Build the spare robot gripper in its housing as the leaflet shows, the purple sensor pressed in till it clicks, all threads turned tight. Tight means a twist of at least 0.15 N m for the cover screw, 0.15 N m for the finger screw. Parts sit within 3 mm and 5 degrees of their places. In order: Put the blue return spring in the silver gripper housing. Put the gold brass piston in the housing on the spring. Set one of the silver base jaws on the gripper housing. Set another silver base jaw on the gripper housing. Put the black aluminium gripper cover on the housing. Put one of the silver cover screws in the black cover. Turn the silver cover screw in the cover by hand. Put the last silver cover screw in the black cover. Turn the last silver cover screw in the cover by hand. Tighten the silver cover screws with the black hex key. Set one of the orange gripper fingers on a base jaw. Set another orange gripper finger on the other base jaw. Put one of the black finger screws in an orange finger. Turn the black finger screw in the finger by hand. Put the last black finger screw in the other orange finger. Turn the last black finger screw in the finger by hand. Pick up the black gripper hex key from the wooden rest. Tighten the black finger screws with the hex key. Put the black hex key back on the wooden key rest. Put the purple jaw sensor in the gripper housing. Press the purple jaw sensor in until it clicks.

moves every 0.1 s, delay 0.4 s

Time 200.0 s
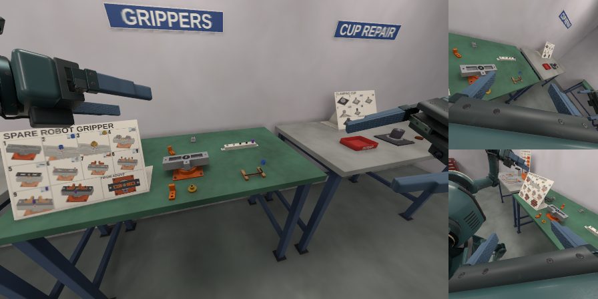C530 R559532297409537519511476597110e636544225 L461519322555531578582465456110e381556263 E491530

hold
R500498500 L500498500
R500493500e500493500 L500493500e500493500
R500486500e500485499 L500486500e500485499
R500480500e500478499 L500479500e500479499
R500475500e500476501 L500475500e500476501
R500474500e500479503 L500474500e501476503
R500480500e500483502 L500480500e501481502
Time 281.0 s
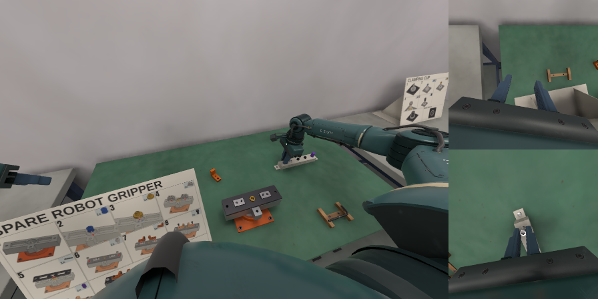C543 R578633369499600500484500599012e609557305 L382585306501587550600499500047e371540204 E483543

R488491477500483500500
R488492476500483500500
R488491477499482500500
R487491477499482500500
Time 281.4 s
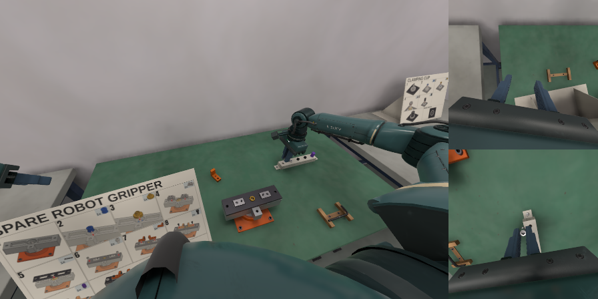C543 R574626363499600501466499594012e614552302 L382585306501587550600499499047e371540204 E483543

R488492477500482500500
R488492476500482500500
R488492476500482500500
R487492477500482500500
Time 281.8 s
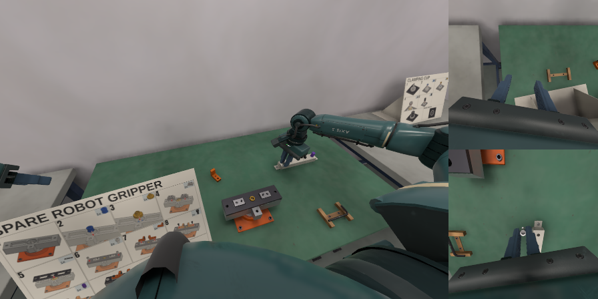C543 R569622352500600500442500582012e617551298 L382585306501587550600499499047e371540204 E483543

R487492477500482500500
R488491477499482500500
R488492476499482500500
R488492476500482500500
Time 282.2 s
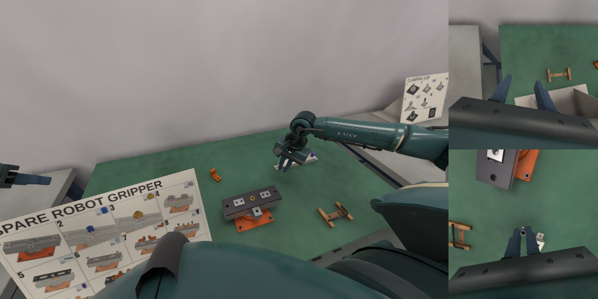C543 R564619342500600501422499563012e620549295 L382585306501587550600499499047e371540204 E483543

R488492476500482500500
R488493477500483500500
R489497480500483500500
R491501483500482500500
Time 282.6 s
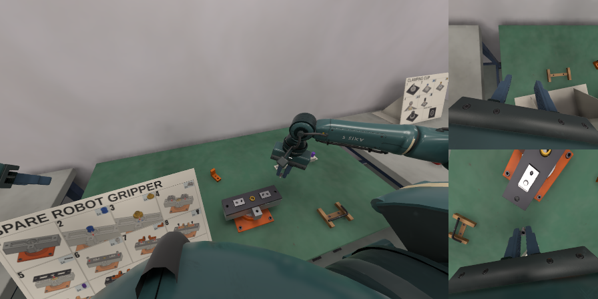C543 R559616333499600500410500543012e621549294 L382585306501587550600499499047e371540204 E483543

R493506487499484500500
R495509492499487500500
R498509497500490500500
R500508499500494500500
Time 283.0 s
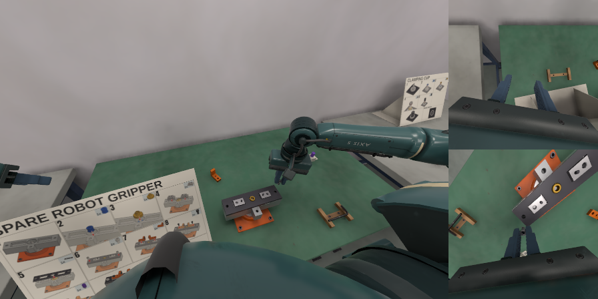C543 R554614323500600500401500514012e621548293 L382585306501587550600499499047e371540204 E483543

R500505500500497500500
hold
R500500500
hold
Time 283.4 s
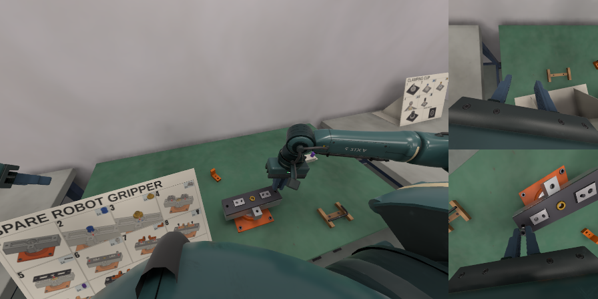C543 R553617321500600499400500499012e620550294 L382585306501587550600499499047e371540204 E483543

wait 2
R500501500500500499500
R500502500
R499503499
R499505499
R500506500
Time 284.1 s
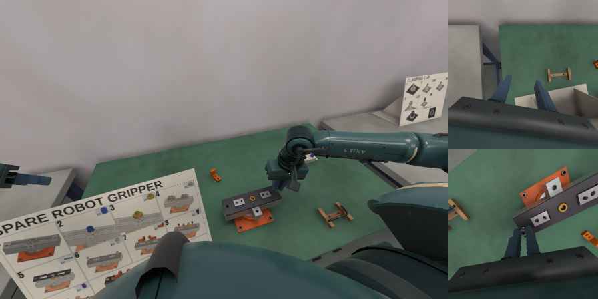C543 R552618321500600500400500498012e620550294 L382585306501587550600499499047e371540204 E483543

R500506500
R500506500
R500505500
R500504500
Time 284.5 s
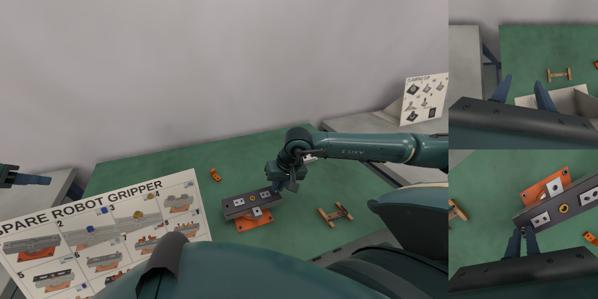C543 R552619321501600500400501498012e620550294 L382585306501587550600499500047e371540204 E483543

hold
hold
hold
R500502500500504500500
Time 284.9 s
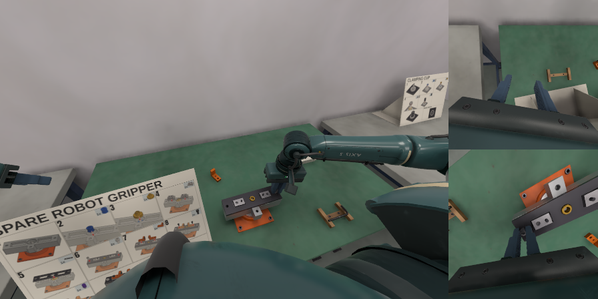C543 R552622321501600500400501498012e620551295 L382585306501587550600499499047e371540204 E483543

R500502500500522500500e500497501
R500502500499542500500
R500502500499553500500
R500502500500555500500
R500502500500555500500
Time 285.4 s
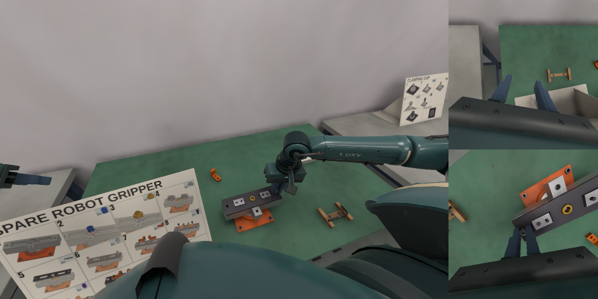C543 R552622321501600500400501504012e620551295 L382585306501587550600499499047e371540204 E483543

R500502500500555501500
R500502500500555501500
R500502500500554500500
R500502500499554500500e499500501
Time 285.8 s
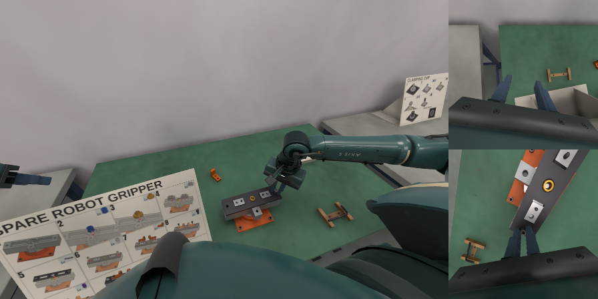C543 R553622321501600499423501564012e619551295 L382585306501587550600499499047e371540204 E483543

R500502500499555500500
R500502500500555500500
R500502500500555500500
R500502500499555500500
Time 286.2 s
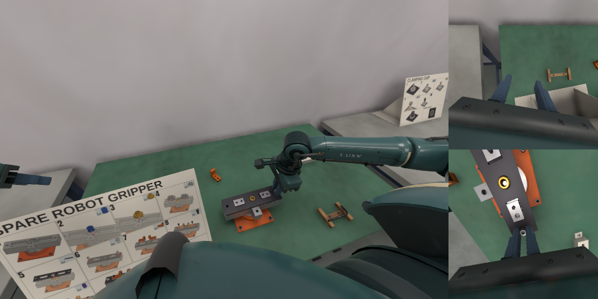C543 R553622321501600500503500600012e620552295 L382585306501587550600499499047e371540204 E483543

R500502500499555500500
R500501500500555500500e499498501
R500501500500555500500
R500501500499554500500
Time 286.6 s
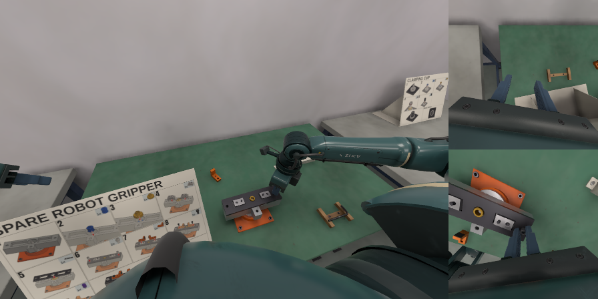C543 R553622321501600499574500567012e620553294 L382585306501587550600499499047e371540204 E483543

R500501500499554500500
R500501500500554500500
R500501500500554500500
R500501500499554500500
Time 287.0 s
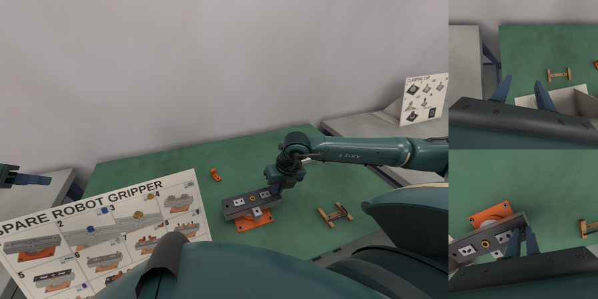C543 R553622321501600499600499492012e620553294 L382585306501587550600499499047e371540204 E483543

R500501500499554500500
R500501500500554500500e499499501
R500501500500551500500
R500501500499532500500
